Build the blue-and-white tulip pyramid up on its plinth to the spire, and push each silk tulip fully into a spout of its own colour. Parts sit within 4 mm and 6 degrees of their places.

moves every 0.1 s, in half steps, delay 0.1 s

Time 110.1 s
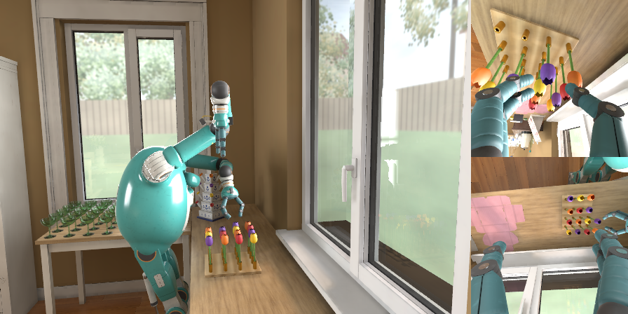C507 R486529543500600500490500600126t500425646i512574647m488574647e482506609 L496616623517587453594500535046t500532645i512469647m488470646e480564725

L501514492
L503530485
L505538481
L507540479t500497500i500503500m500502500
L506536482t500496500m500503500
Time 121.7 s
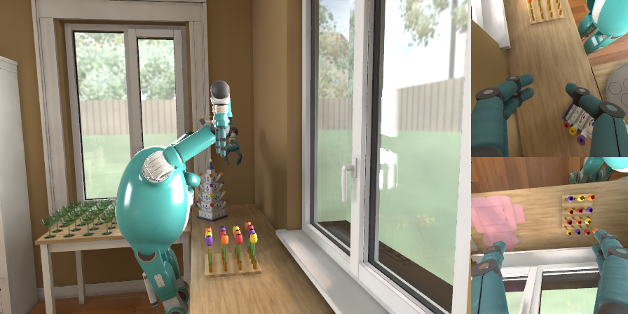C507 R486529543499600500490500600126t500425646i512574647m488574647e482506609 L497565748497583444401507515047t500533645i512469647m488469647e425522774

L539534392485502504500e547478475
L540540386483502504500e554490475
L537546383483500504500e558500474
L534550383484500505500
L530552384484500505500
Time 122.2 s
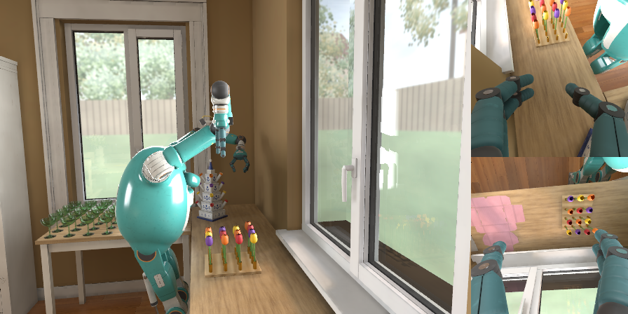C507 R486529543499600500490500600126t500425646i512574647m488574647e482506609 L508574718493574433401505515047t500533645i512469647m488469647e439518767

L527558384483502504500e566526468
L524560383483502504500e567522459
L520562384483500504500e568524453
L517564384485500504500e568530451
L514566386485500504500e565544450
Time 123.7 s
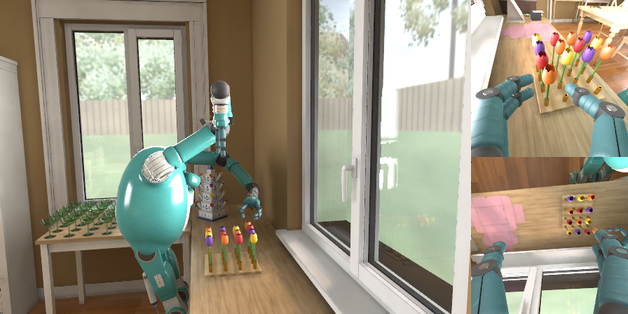C507 R486529543500600500490500600126t500425646i512574647m488574647e482506609 L516622632484543411402500517047t500533645i512469647m488469647e481556728

L500500500498500501500
hold
hold
L496508485
L493518469
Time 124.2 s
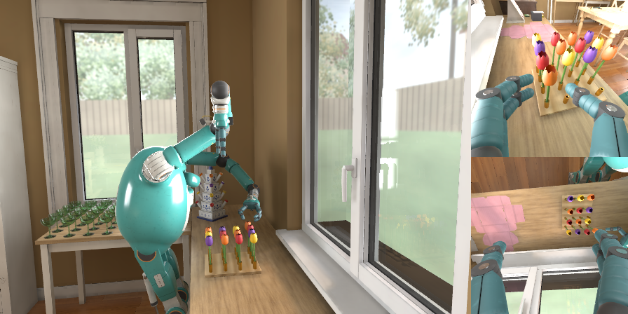C507 R486529543499600500490500600126t500425646i512574647m488574647e482506609 L516623631484542411401500517047t500533645i512469647m488469647e481557727

L492524461
L494522461t500497501i500503500m500503500
L495518465t500497500i500504499
L496512473i500504500m500503500
L496506485t500495500i500505500m500505500
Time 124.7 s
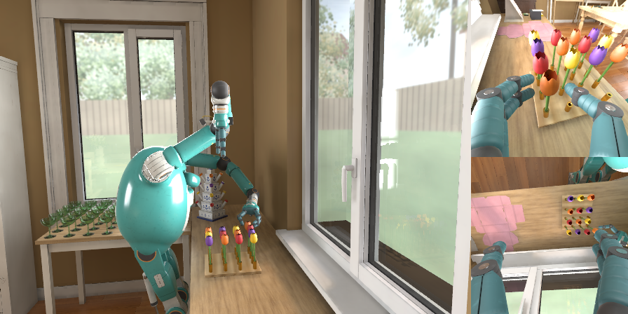C507 R486529543499600500490500600126t500425646i512574647m488574647e482506609 L514628621484542411402500517043t500531645i512471647m488471647e482562720

L499502496i500505500m500505500
Lt500496500i500505500m500505500
Lt500495500i500505500m500505500
Lt500495500i500505500m500505500
Li500505500m500505500
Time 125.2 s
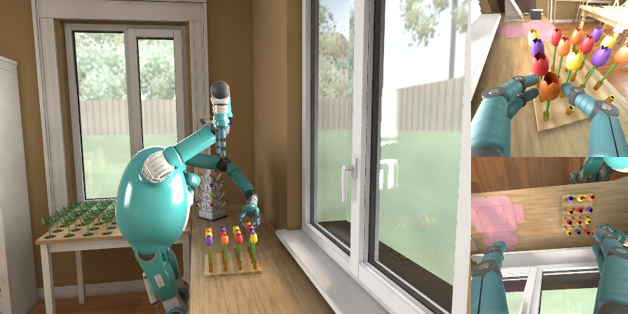C507 R486529543499600500490500600126t500425646i512574647m488574647e482506609 L514629620484542411401500517031t500525645i512477647m488477647e482563719

Lt500501500i500505500m500501500
Lt500496499i500503499m500503499
Lt500489496i500506497m500507497
Lt500482494i500510496m500511496
Li500511496m500511496
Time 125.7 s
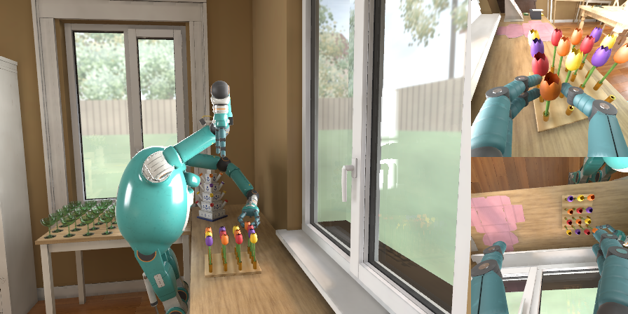C507 R486529543499600500490500600126t500425646i512574647m488574647e482506609 L514629620484542411401500517026t500523645i512480647m488480646e482563719

L500496500t500484494m500512496
L500474500
L500450500
L499436506500502497500
L500436516502504493500e500430513
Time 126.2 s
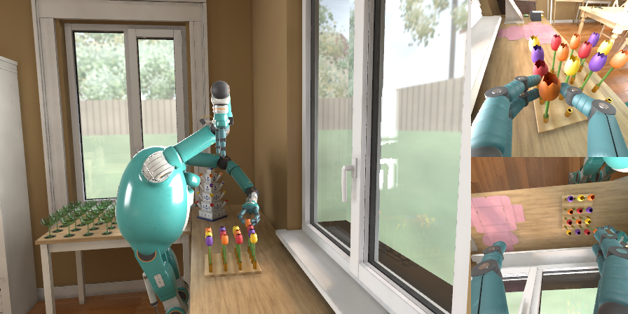C507 R486529543499600500490500600126t500425646i512574647m488574647e482506609 L514623620484542411401500517024t500522645i512481646m488480646e483558720

L501442543511512478500
L500450574517522463500
L497454602520528458500
L492454619520530458500
L491452623519532459500
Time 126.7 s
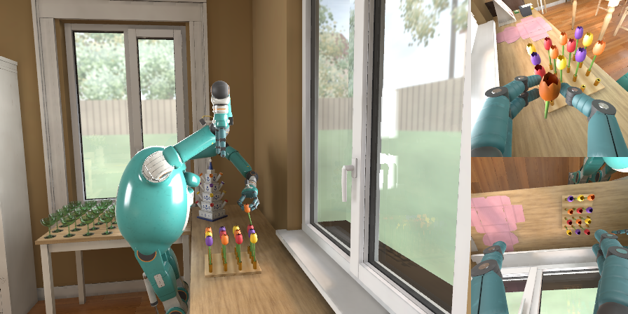C507 R486529543499600500490500600126t500425646i512574647m488574647e482506609 L514608635484555418408520532024t500522645i512481646m488480646e480536729

L488456622520534464500
L486456624521536465500
L485458625519536467500e442454559
L480458626519536469500e439464559
L479460624519536472500
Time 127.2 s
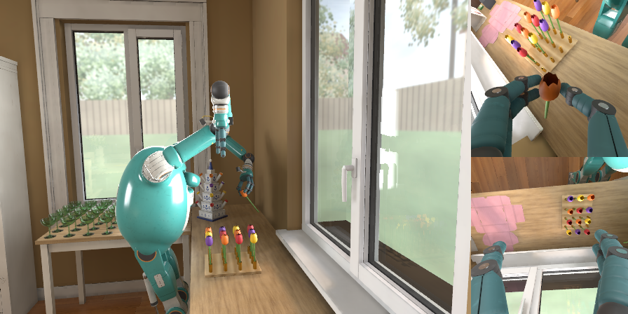C507 R486529543499600500490500600126t500425646i512574647m488574647e482506609 L510596669484574435434541563024t500522645i512481646m488480646e465518746

L478458623520538474500
L476460624520540477500
L473460624518540478500
L471460623519540479500
L469460622519542482500
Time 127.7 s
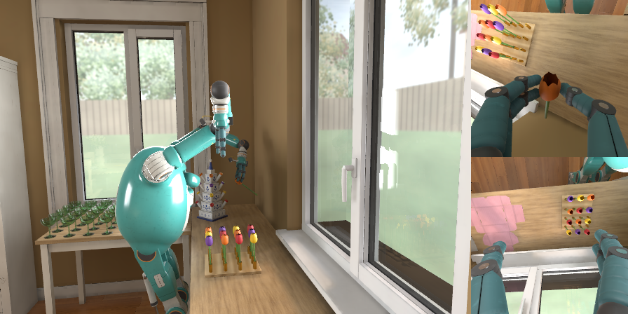C507 R486529543499600500490500600126t500425646i512574647m488574647e482506609 L504585704485588454472540587024t500522645i512481646m488480646e447511759

L469462622519542482500e438492529
L468462623519542485500e439494526
L464462621520542487500
L462466622520544489500
L461462621521544491500
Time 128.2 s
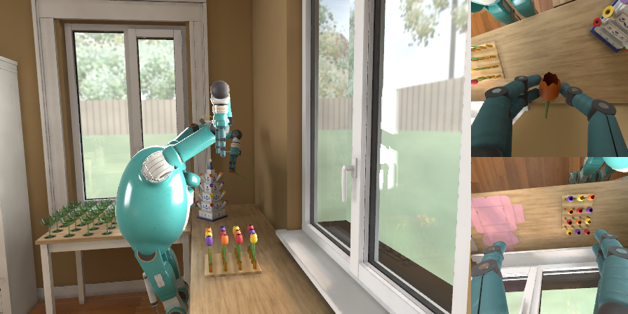C507 R486529543499600500490500600126t500425646i512574647m488574647e482506609 L495575737487596476514526596024t500522645i512481646m488480646e430511768

L460462619522544493500
L457464619521546494500
L454464619520546497500
L454464619522546498500
L451466618521546501500
